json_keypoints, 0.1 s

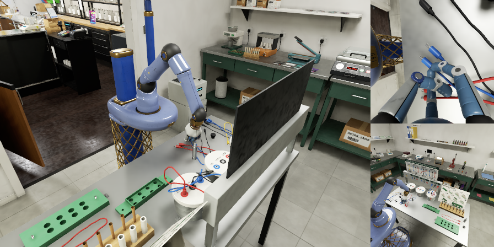R 392 28 21, -40 23 -88, 77 -44 -47, 13, tips 0 28 103, 8 2 143, -8 2 143. Base. Camera 1103 -832 794, -56 65 -51, 75 66 2
{"arm": {"points": [440.8, 0.5, 127.6, 379.4, 35.7, 29.1, 405.1, 21.1, 13.6], "thumb": [0.0, 28.2, 102.5], "index": [7.8, 1.5, 142.9], "middle": [-7.8, 1.7, 143.3]}, "base": [0.0, 0.0, 0.000]}

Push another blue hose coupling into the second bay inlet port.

{"arm": {"points": [440.8, 0.5, 127.5, 379.2, 35.8, 29.3, 405.3, 21.0, 13.4], "thumb": [0.0, 28.8, 102.7], "index": [-8.2, -3.5, 132.9], "middle": [8.2, -3.3, 133.3]}}
